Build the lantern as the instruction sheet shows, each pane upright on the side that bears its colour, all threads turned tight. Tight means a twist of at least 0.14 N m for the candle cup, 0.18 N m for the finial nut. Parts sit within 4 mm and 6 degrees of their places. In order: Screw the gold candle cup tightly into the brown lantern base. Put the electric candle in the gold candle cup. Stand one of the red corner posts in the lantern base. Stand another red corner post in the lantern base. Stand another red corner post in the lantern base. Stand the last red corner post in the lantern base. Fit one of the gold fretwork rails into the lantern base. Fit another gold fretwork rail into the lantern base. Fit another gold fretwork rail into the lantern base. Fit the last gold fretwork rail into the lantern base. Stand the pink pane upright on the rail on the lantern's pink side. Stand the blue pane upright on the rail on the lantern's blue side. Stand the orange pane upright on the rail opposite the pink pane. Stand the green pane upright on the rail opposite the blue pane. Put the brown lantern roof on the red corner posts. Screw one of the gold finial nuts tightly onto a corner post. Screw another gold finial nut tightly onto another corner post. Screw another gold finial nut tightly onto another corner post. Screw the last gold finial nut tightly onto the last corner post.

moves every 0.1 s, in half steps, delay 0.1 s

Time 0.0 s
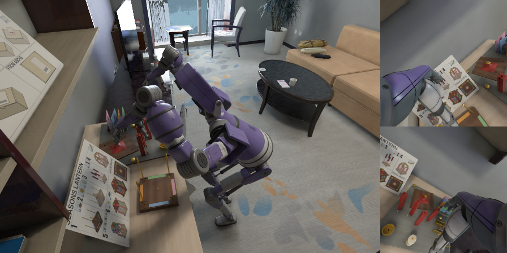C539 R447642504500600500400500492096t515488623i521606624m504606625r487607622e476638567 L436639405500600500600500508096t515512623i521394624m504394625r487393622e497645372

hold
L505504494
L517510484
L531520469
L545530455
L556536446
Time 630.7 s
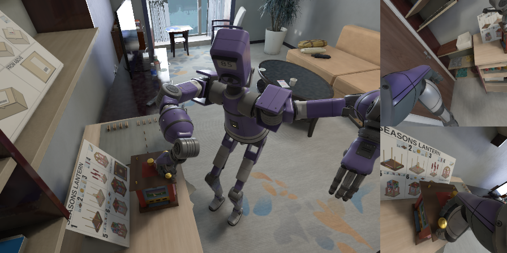C539 R471672380504600498418504556032t514523624i524569625m506570625r490541562e473614439 L607632343500600500566500575096t515512623i521394624m504394625r487393622e660617415

Rr500499503
hold
Rr500500501
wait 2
R500484500t500496500i500504500m500504500
R500466500e507480504
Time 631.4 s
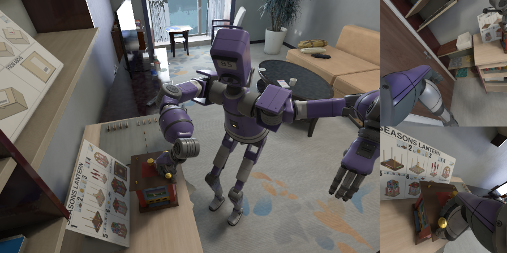C539 R471672380504600498418504556031t515524624i524570625m506570625r490540566e473614439 L607632343500600500566500575096t515512623i521394624m504394625r487393622e660617415

R495450506500494500500e506458514
R487442516500486500500e497446528
R474440529500476500500e476446548
R461448543500468500500e456454565
R446462558500464500500e438464583
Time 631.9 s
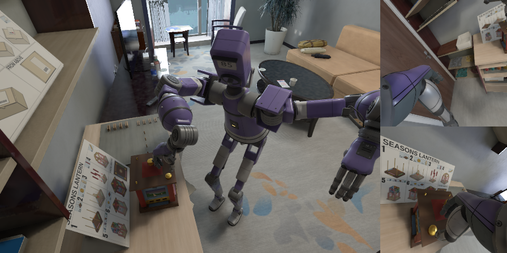C539 R467658385504600498411504546039t514520624i524574625m506574625r490540566e469602449 L607632343500600500566500575096t515512623i521394624m504394625r487393622e660617415

R437480571500466500500e430476595
R429492579501468498500e430486604
R425498583501470498500e436494609
R428500580500472500500e443508608
R430502581500472500500e445524609
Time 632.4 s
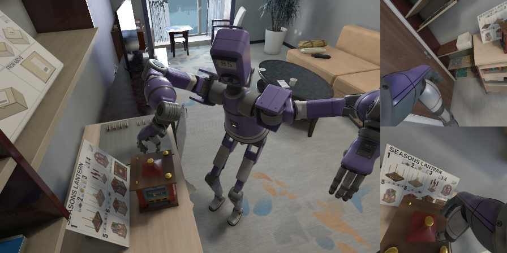C539 R450654404505600499402505517039t514520624i524574625m506574625r490540566e452599476 L607632343500600500566500575096t515512623i521394624m504394625r487393622e660617415

R428508580500474500500e453530611
R425512583500476500500e463532614
R428516580502478501500e474536605
R431516579500478500500
R431520579500478500500
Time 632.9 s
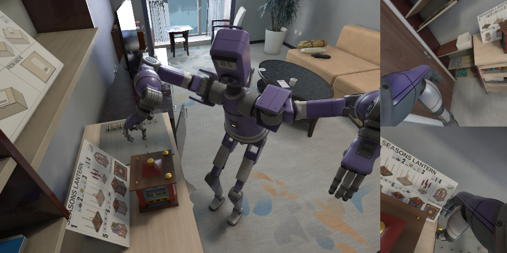C539 R431657426505600500400505494039t514520624i524574625m506574625r490540566e443609505 L607632343500600500566500575096t515512623i521394624m504394625r487393622e660617415

R428520580500478500500e492568601
R427520582502478501500
R426520581502478501500
R427520578500478500500
R425526574500478500500
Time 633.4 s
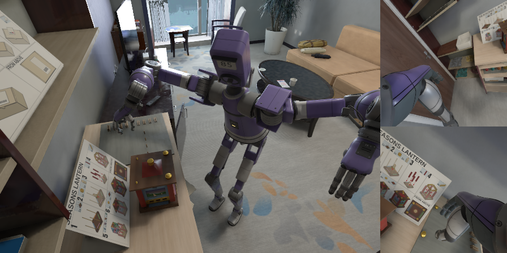C539 R412662447505600501404505474039t514520624i524574625m506574625r490540566e444624529 L607632343500600500566501575096t515512623i521394624m504394625r487393622e660617415

R419536558500476500500
R417544537500474500500
R419554511500474500500
R425560485499476502500
R431564463499478502500e480492450
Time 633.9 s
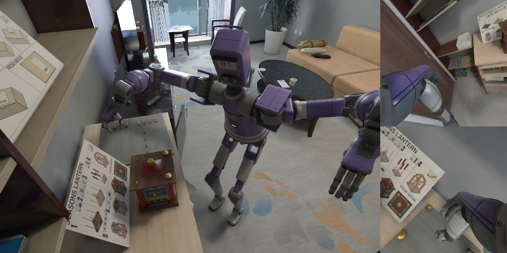C539 R391673457505600502412505453039t514520624i524574625m506574625r490540566e444630533 L607632343500600500566501575096t515512623i521394624m504394625r487393622e660617415

R438566453499482502500
R441562448499482502500
R443564444499482502500
R444564443499482502500
R446564446500482500500
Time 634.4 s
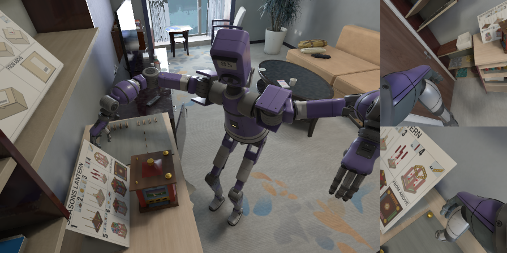C539 R374690445504600503421505439039t514520624i524574625m506574625r490540566e438632514 L607632343500600500566500575096t515512623i521394624m504394625r487393622e660617415

R455560455500486500500
R467556463499490502500
R479552474499492502500
R490550484
R495546493
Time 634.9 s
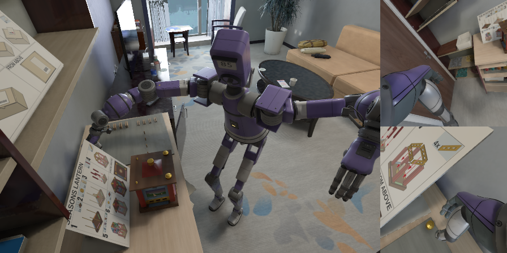C539 R365705437504600503428505431039t514520624i524574625m506574625r490540566e437642496 L607632343500600500566500575096t515512623i521394624m504394625r487393622e660617415

R497536496
R501522498
hold
R500500500
hold
